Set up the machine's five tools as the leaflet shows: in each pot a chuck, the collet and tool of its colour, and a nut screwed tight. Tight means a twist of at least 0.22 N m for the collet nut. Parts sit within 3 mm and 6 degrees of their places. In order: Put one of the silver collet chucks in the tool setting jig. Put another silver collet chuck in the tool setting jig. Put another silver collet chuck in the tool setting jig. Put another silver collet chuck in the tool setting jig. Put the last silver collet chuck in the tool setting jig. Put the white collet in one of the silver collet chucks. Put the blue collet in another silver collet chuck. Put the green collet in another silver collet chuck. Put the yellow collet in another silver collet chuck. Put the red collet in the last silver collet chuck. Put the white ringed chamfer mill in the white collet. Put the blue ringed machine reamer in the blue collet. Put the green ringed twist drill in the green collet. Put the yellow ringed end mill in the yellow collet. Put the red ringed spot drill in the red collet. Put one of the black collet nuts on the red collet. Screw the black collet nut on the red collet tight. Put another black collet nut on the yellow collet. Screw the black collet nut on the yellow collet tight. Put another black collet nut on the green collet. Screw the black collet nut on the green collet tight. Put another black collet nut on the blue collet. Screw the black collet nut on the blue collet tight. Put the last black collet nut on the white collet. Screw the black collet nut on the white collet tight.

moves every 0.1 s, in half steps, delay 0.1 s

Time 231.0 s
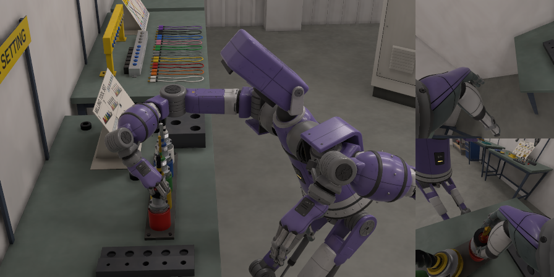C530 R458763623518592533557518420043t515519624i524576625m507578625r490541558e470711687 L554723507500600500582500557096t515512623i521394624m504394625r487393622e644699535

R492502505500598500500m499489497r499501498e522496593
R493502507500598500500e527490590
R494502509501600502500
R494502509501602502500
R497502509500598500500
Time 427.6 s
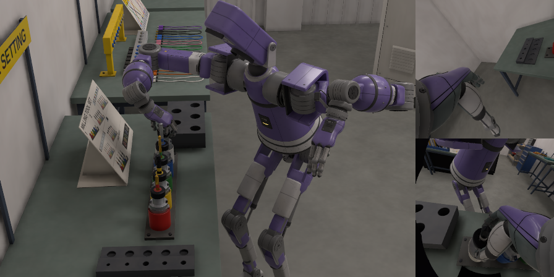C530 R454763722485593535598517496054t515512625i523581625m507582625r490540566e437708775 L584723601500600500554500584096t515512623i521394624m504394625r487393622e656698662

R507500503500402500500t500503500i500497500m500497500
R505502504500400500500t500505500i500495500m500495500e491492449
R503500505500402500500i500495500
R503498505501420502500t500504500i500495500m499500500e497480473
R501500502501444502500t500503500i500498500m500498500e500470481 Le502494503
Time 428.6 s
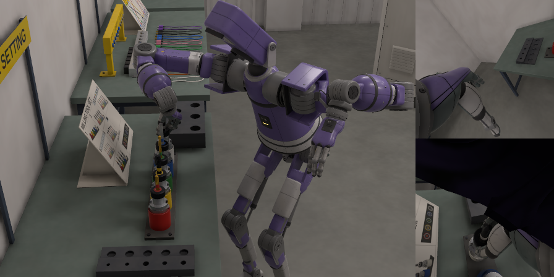C530 R454764723462593506556518581044t516519624i524577625m506578625r490540563e435703763 L584723601500600500554500584096t515512623i521394624m504394625r487393622e656698662

R499500498500520500500
R500500496500542500500i499489498m500489497r500500497
R498502494500566500500t502518496e501502516
R497502495500586500500t502517496i498491498m499490497r500501497
R497500495498594501500t501516497
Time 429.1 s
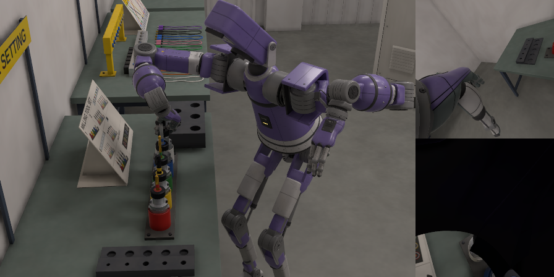C530 R454764723470592523587517547043t515518624i524576625m507577625r490541558e436704766 L584723601500600500554501584096t515512623i521394624m504394625r487393622e656698662

R494500494498596501500t502518497r500501498e509506547
R494500494500596500500t502520496i499490498m500490498r500501499
R493500497500594500500r500501499
R493500497500596500500t501521496r500501499
R493500500499594503500r500501499
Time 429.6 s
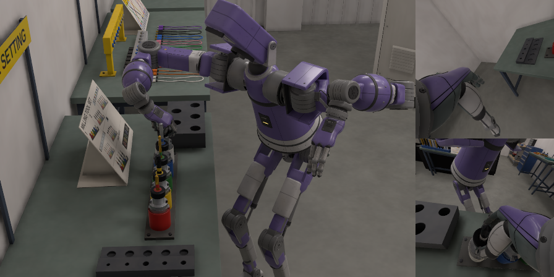C530 R454764722499592538591517461043t516518624i524576625m507577625r490542556e440707782 L584723601500600500554500584096t515512623i521394624m504394625r487393622e656697662

R494500502499594503500
R494500502500596500500
R495500503500598500500
R495500503500596500500e560526578
R496500505500598500500e566534576
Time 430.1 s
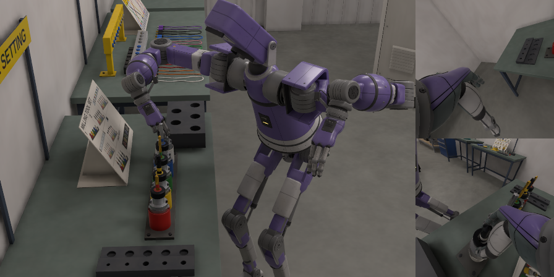C530 R453764723529592525527518405043t515517624i524575625m507577625r490543556e452712803 L584723601500600500554500584096t515512623i521394624m504394625r487393622e656698662

R496500505500594500500t501516497i499493499m500493498
R498500504500576500500t500505500i500498500m500498500e556522550
R499500503500554500500t500499500i500501500m500501500
R500500500500506500500i500501500m500501500
R501502497502462499500t501499500i500503500m500502500
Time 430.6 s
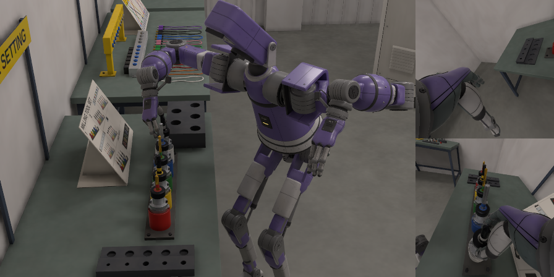C530 R453764723537593506474517405047t514515625i524577625m507578625r490543556e463717814 L584723601500600500554500584096t515512623i521394624m504394625r487393622e656698662

R501500494502426499500t501498500i500503500m500502500
R503500493500402500500t500497500i500504500m500504500
R505500492500390500500i500502500
R506500494500388500500i500501500m500501500r500499504
R507498496500388500500i500501500r500499505e441472405
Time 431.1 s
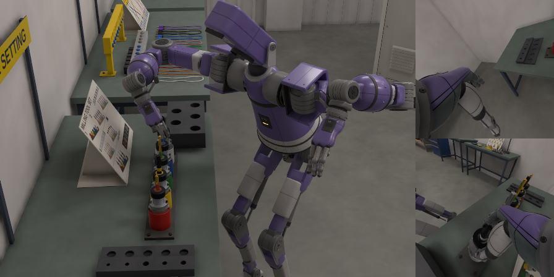C530 R453764722519592533556518419054t515512625i524580625m507582625r490543556e446711795 L584723601500600500554500584096t515512623i521394624m504394625r487393622e656698662

R508500497500390500500r500499505e450474408
R508500497500390500500r500499505e461476411
R507500500500390500500r500499505e473480417
R507498503500388500500r500499504
R508500505500388500500t500503500i499497500m500497500r500499503
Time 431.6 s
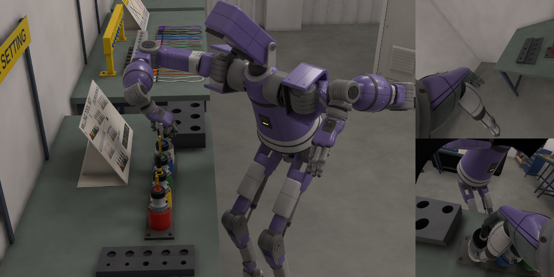C530 R454764722481593533598517507054t515512625i524581625m507581625r490541565e437705773 L584723601500600500554500584096t515512623i521394624m504394625r487393622e656698662

R507500503500392500500t500505500i499495500m500495500e490488444
R505500504500396500500i500495500m500495500
R503500505501414502500t500505500i500496500m499500500
R500500504500436500500t500502499i500499500m500498499e501486483
R498500501500466500500t500509499i499496500m500495499r500500498
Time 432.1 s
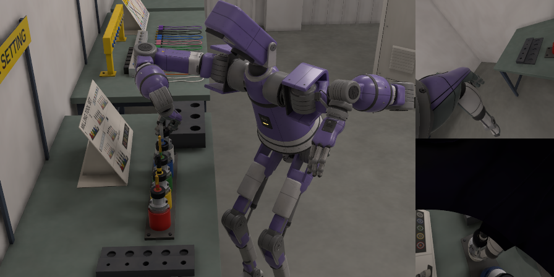C530 R454764723463593507559518578047t515516625i524578625m506579625r490540566e435702763 L584723601500600500554500584096t515512623i521394624m504394625r487393622e656698662

R500500500500490500500t501516497i499492499m500490498r500500497
Rt501519496i499490498m500489497
Rt501520496i499488498m500488497r500500497
R500500500500504500500m500488497r500500497
R499500498500520500500
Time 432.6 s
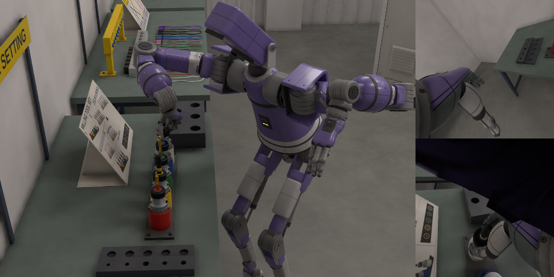C530 R455764723463593506556517581044t515518624i524577625m506577625r490540562e435702763 L584723601500600500554500584096t515512623i521394624m504394625r487393622e656699662

R498502497500542500500r500500497
R497502495500568500500
R497500495500586500500r500501497e504502528
R495500496500594500500
R495502496500596500500
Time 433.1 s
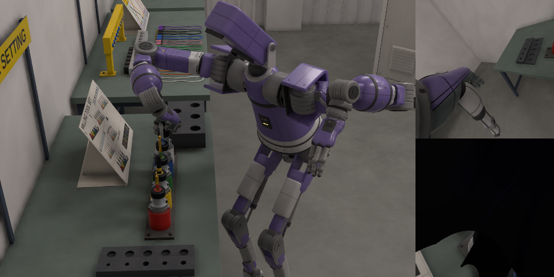C530 R454764722474592528594517531044t514518624i524576625m507577625r490541558e436703769 L584723601500600500554501584096t515512623i521394624m504394625r487393622e656698662

R493500497500596500500r500501498
R493500497500596500500e518512562
R494500499498596501500
R493500500499596503500t502520496r500502499
R494500502500594500500
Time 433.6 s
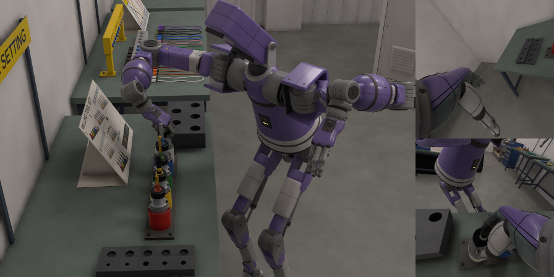C530 R454764722505592538582518446044t515517624i524576625m507577625r490542556e441707786 L584723601500600500554500584096t515512623i521394624m504394625r487393622e656698662

R494500502500596500500
R495500503500596500500
R496500505500596500500
R496500505500596500500e565534575
R497500507500592500500t502516497i499493499m500493498
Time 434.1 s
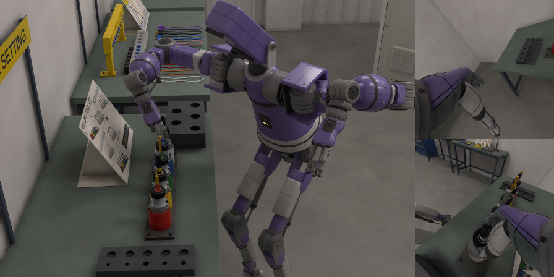C530 R453764723533592520509517402044t514517624i524575625m507576625r490544555e455714807 L584723601500600500554500584096t515512623i521394624m504394625r487393622e656698662

R499500506500578500500t501506500i500498500m500498500e557528551
R499500503500552500500t500499500i500501500m500501500
R502500499500506500500t500499500i500501500m500501500
R502500496500462500500t501499500i500502500m500502500
R501502494502424499500t501498500i500502500m500502500
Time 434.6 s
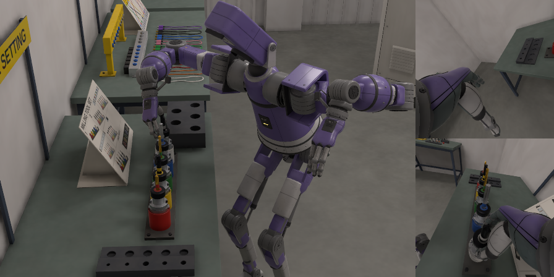C530 R453764723537593510484517403048t514515624i524577625m507578625r490544555e461717812 L584723601500600500554500584096t515512623i521394624m504394625r487393622e656699662

R503500493502402499500t500497500i500504500m500503500
R505500492500392500500i500503500
R506500494498388501500t500498500r500498504e432464409
R507500496500388500500r500499505e441464405
R507498496500388500500t501500500r500499505e450468404
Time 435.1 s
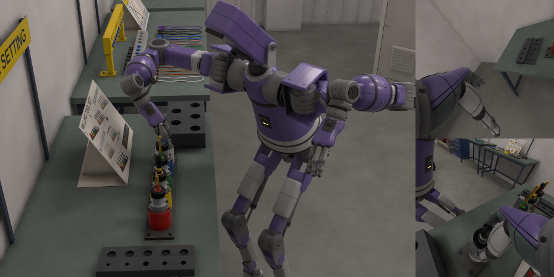C530 R454764722511593536572517433054t514512625i524581625m507581625r490542558e443708790 L584722601500600500554501584096t515512623i521394624m504394625r487393622e656697662

R506500498500392500500r500499506e466478410
R507500500500392500500
R508500502500390500500r500499504e480482425
R507500503500390500500t500503500i500497500m500497500r500499503
R505498504500390500500t500505500i500495500m500495500e490486444
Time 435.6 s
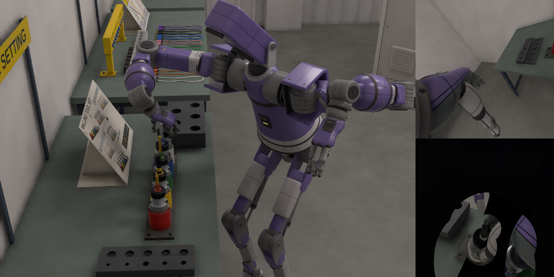C530 R454764722475593528595518526053t515512625i524580625m507581625r490541565e436703770 L584723601500600500554500584096t515512623i521394624m504394625r487393622e656698662

R506500506500394500500t500505500i500495500
R503500505500412500500t500505500i500496500m499500500
R500500504500438500500t500501500i500499500m500499500e499494484
R498500501501466502500t500509499i499496500m500495499r500500498
Rt501516497i499492499m500491498r500500497
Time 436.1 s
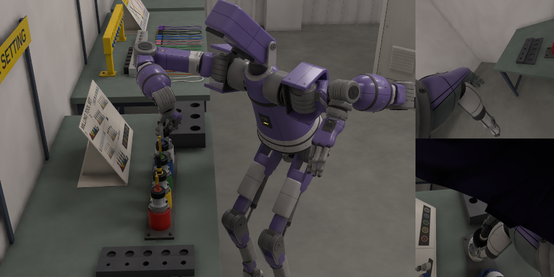C530 R454764723462592506556518581046t515517625i524578626m506579625r490540566e435701763 L584723601500600500554500584096t515512623i521394624m504394625r487393622e656697662

Rt501519496i499489498m500489497
Rr500500497
R500500500500504500500t501519496i499487498m500488497r500500497
R499500498500520500500
R498502497500542500500r500500497
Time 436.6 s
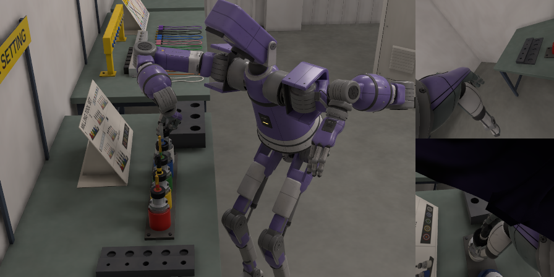C530 R454764723463592509561517578043t515519624i524577625m507577625r490540561e435702763 L584723601500600500554500584096t515512623i521394624m504394625r487393622e656697662

R497502495498566501500
R497502495498586501500i498488498r500501497e505504530 Le498500501
R495502496499594498500
R494500494499598498500
R493500497500598500500m499489498r500501498e514510555
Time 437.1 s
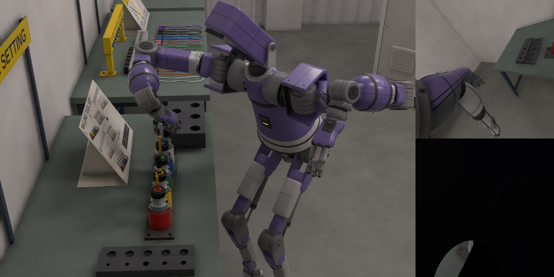C530 R454764722479593532597517515043t515518624i524576625m507577625r490541558e437704771 L584723601500600500554500584096t515512623i521394624m504394625r487393622e656697663

R493500497501598502500
R493502497498596501500
R493502500498596501500
R494500502500594500500
R494500502500598500500
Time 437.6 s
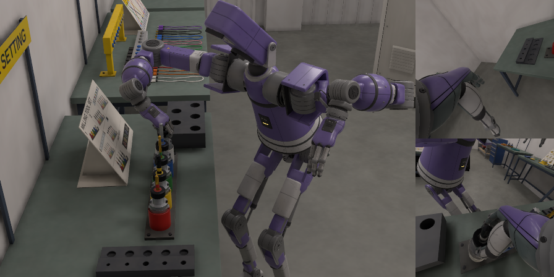C530 R454764722512592536572517432043t515517624i524575625m506576625r490542556e443709790 L584723601500600500554500584096t515512623i521394624m504394625r487393622e656697663

R493500504501596502500t502520496i499490498m500491498r500501500
R494500506501596502500
R496502505500598500500t502519497i499491499e565530575
R497500507500592500500t501514498i499493499m500493499
R499500506500578500500t500505500i500498500m500498500e557528551
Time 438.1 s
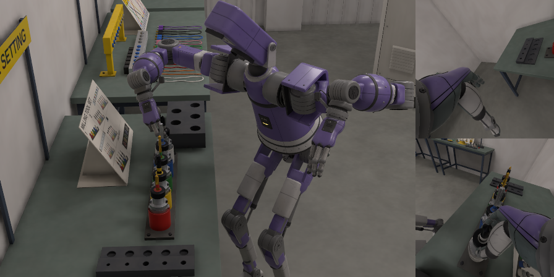C530 R453764723536592513492517402043t515517624i524575626m506576625r490543556e459716811 L584723601500600500554500584096t515512623i521394624m504394625r487393622e656698663

R499500503500550500500t500499500i500501500m500501500
R500500500500506500500i500501500m500501500
R501502497502462499500t501499500i500502500m500502500
R503502493502424499500t501498500i500503500m500502500
R505500492500400500500t500496500i500504500m500504500
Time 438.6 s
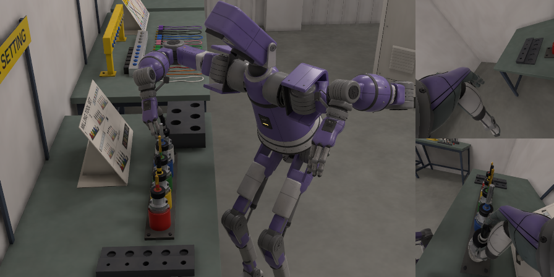C530 R453764723535592516499518402049t515514625i524578626m507579626r490543556e457716809 L584723601500600500554500584096t515512623i521394624m504394625r487393622e656698663

R505500492500390500500
R506500494500388500500m500502500r500499502e432464409
R507500496500392500500r500499505e445462407 Le501504497
R507498496500390500500t500501500i499500500r500499505
R506498498500390500500r500499506
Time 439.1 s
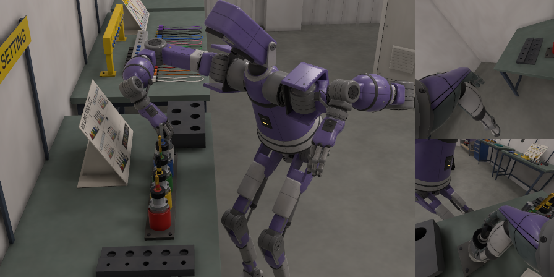C530 R454764722504593538584518449055t515511625i524581626m507582626r490542560e441707785 L584723601500600500554500584096t515512623i521394624m504394625r487393622e656698662

R507500500500390500500r500499505
R507502503500390500500r500499504e480480425
R508500505500392500500t500503500i500497500m500497500
R508498505500390500500t500505500i500495500m500495500
R505500504500392500500m500495500e494488454
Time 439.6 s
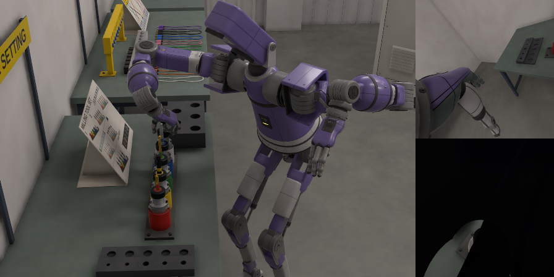C530 R454764722470593523588518545049t515514625i523579626m507579626r490541566e436703767 L584723601500600500554500584096t515512623i521394624m504394625r487393622e656698662

R503500505500412500500t500505500i500496500m500495500
R500500504501438502500t500504499i500497499m500497499
R498500501500468500500t501511498i500494499m500494498r500500498
Rt501518496i499491498m500491497r500500497
R499500498500500500500t501518496i499490498m500490497
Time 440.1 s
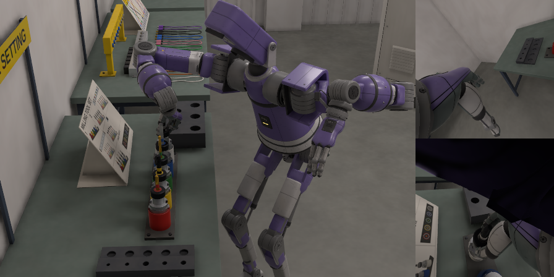C530 R454764723463593506555517581044t515518624i524577625m506578625r490541564e435702763 L584723601500600500554500584096t515512623i521394624m504394625r487393622e656698662

R500500500t501519496i499488498m500488497r500500497
R500500500500504500500r500500497
R499500498500520500500
R498500497500542500500r500500497
R497502495500568500500e502502518
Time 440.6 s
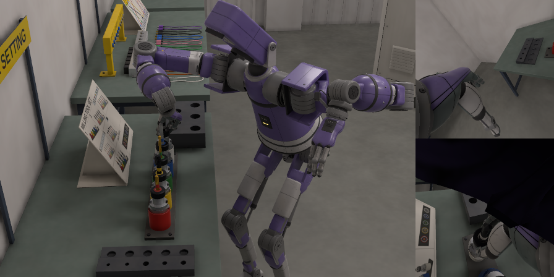C530 R454764723464593512567517572043t514519624i524576625m507578625r490541560e435702763 L584723601500600500554500584096t515512623i521394624m504394625r487393622e656698662

R497502495500588500500
R497500495500594500500r500501498
R495500496500594500500e510508548
R493500497500594500500
R493500497498596501500t503519497r500501499
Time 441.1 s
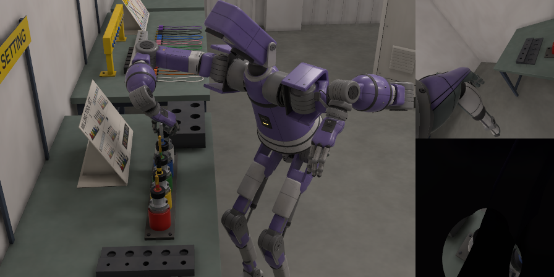C530 R454764722485592535598517496043t514518624i524576625m507577625r490542557e437704774 L584723601500600500554500584096t515512623i521394624m504394625r487393622e656698662

R494500499498596501500
R493500500500596500500
R494500502500596500500t502521496i499491499m499490498r500501499
R495500503500596500500
R493500504500596500500
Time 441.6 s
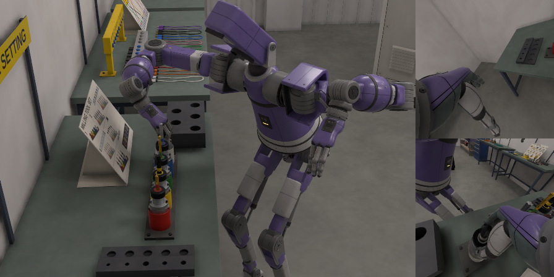C530 R454764722518592533558517421043t515517624i524575625m506576625r490543556e446710795 L584723601500600500554500584096t515512623i521394624m504394625r487393622e656698662

R494500506500596500500
R496502505501596502500t502519497m500491498e565532575
R499502506500594500500t502514498i499494499m500493499
R499500506500578500500t501505500i500498500m500498500e557528551
R499500503500550500500t501500500i500501500m500501500
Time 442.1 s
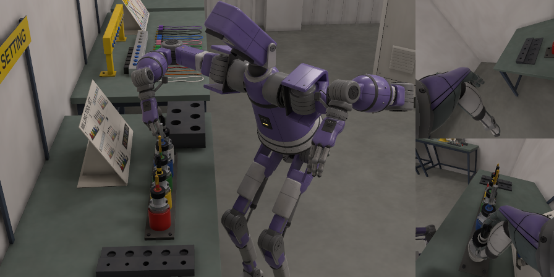C530 R453764723537593509479517404044t515517625i524576625m506577626r490543555e461718813 L584723602500600500554500584096t515512623i521394624m504394625r487393622e656699662

R502502499500506500500t500499500i500501500m500501500
R501502497502462499500t501499500i500502500m500502500
R501500494502426499500t500498500i500503500m500502500
R503500493500400500500t500496500i500505500m500504500
R505500492500390500500i500504500
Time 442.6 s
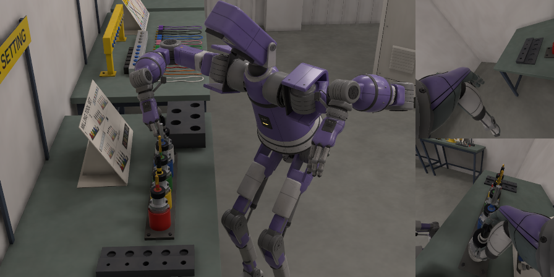C530 R453764723530593523519518403051t515514625i524579625m506580626r490543555e453714805 L584723601500600500554500584096t515512623i521394624m504394625r487393622e656698662

R506500494500390500500i500502500m500501500r500499503e432466409
R507500496500392500500r500499505e443466408
R507498496500392500500t500501500r500499505e454470406
R508500497500388500500i499500500r500499505e464474407
R507500500500390500500r500499505e472478416
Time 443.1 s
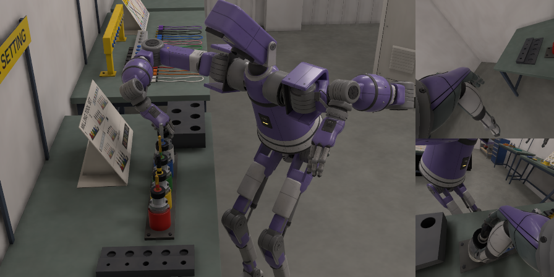C530 R454764722496593538592518466054t515512625i524582625m506581626r490542561e439706781 L584723601500600500554500584096t515512623i521394624m504394625r487393622e656698662

R507500503500390500500r500499505
R507498503500390500500t500502500i500497500m500497500r500499503e486484433
R506500506500388500500t500505500i500495500m500494500
R506500506500394500500i500495500
R503500505500414500500t500505500i500495500m500500499e498492471
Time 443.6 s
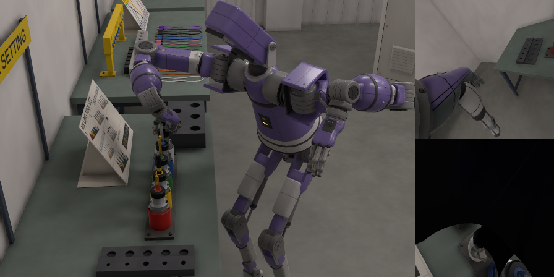C530 R454764723466593516577518561047t515516625i524578625m506578626r490540566e436702765 L584723601500600500554500584096t515512623i521394624m504394625r487393622e656698662

R499500503501438502500t500503499i500498500m500497499
R498500501500468500500t501510498i500495499m500493498r500500498
R500500500502488499500t501517497i499491499m500489498r500500497
Rt501518496i499490498m500488497
Rt501519496i499489498m500487497r500500497
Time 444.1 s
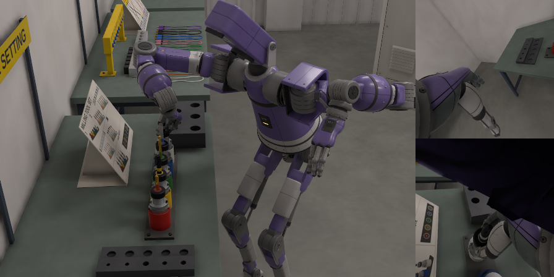C530 R454764723463593506555517582044t516518624i524577625m506578625r490540563e435701762 L584723601500600500554500584096t515512623i521394624m504394625r487393622e656698662

R500500500498504501500r500500497
R499500498498522501500t500519496
R498502497500542500500r500500497
R498502494500566500500e503500515
R496500493500586500500
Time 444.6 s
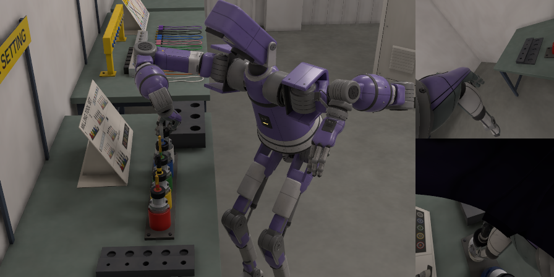C530 R454764723466592517577517562043t515518624i524576625m507577625r490540559e436702764 L584723601500600500554500584096t515512623i521394624m504394625r487393622e656698662

R496500493498596501500t502519496r500501498
R494502494498598501500
R495500496500598500500e514508558
R493500497500596500500r500501499
R492500498500596500500
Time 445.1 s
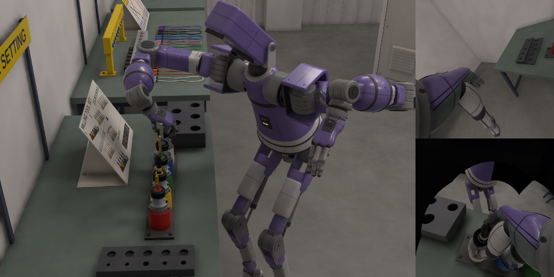C530 R454764722492592537596517479043t515518624i524576625m507577625r490542557e438705778 L584723601500600500554501584096t515512623i521394624m504394625r487393622e656698662

R493500500500596500500
R494500502499596503500t501520496m499489497r499501499
R494500502499598503500
R495500503500596500500
R495500503500594500500
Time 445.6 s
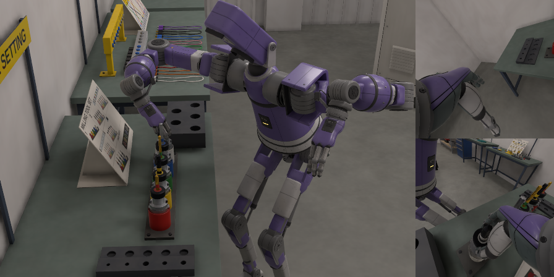C530 R454764723524593530543517412043t515517624i524575625m506576625r489543556e449711799 L584723601500600500554500584096t515512623i521394624m504394625r487393622e656698662

R496500505500598500500e565532575
R496500505500594500500t501516497i499493499m500492498
R498500504500578500500t500505500i500498500m500497500e557528551
R499500503500552500500t500499500i500501500m500501500
R500500500500508500500t500499500i500501500m500501500
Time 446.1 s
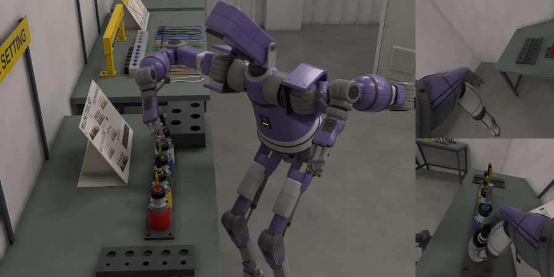C530 R453764723537593505472517405045t514516625i524576625m507577625r489543556e463718814 L584722601500600500554501584096t515512623i521394624m504394625r487393622e656698662

R501502497502462499500t501499500i500503500m500502500
R501502494502424499500t501498500i500503500m500502500
R503500493502402499500t500497500i500504500m500504500
R505500492500392500500i500502500m500503500
R506500494500390500500m500501500r500498504
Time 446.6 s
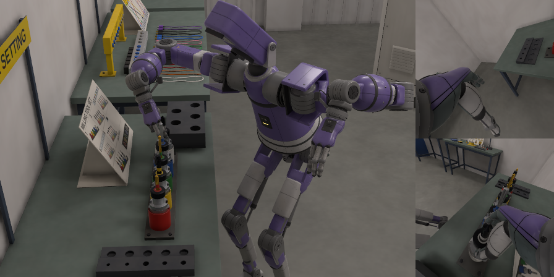C530 R453764722525593528538518409053t515512624i524580625m507581625r489543556e449712800 L584723601500600500554500584096t515512623i521394624m504394625r487393622e656698662

R507500496500388500500i500501500r501497506e444464405 Le500500500
R508498497500390500500r501498508e453466409
R506498498500388500500e462470408
R507500500500392500500t500501500r500500504
R507500500500392500500
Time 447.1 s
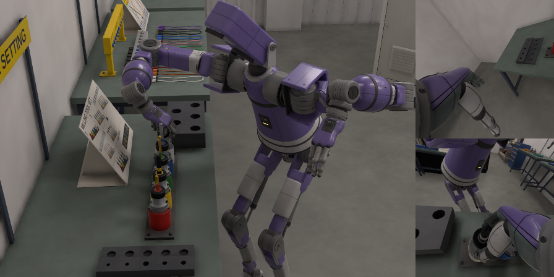C530 R454764722488593536598518487054t515512624i524581625m507581625r490540564e438704776 L584723601500600500554500584096t515512623i521394624m504394625r487393622e656698662

R507500503500392500500t500503500i500497500m500497500r500500502e486484430
R506500506500390500500t500505500i500495500m500495500
R504500507500392500500t500505500m500495500
R503500505500414500500t500505500i500496500m500501500e498492471
R501500502500438500500i499498500m500498499
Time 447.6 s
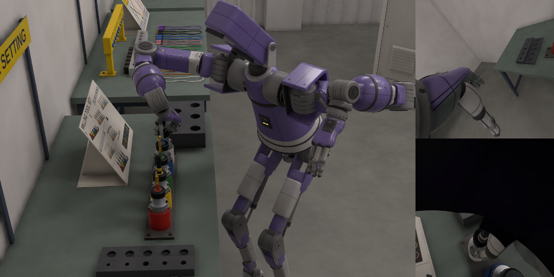C530 R455764723464593511567518572046t515516625i524577625m506579626r490540566e436702764 L584723601500600500554500584096t515512623i521394624m504394625r487393622e656698662

R498500501500468500500t500511498i499495499m500494498r500500497
R500500500500488500500t501518497i499491499m500489498
Rt501519496i499490499m500489498r500500497
Rt501519496i499488499m500488498r500500497
R500500500500504500500r500500497
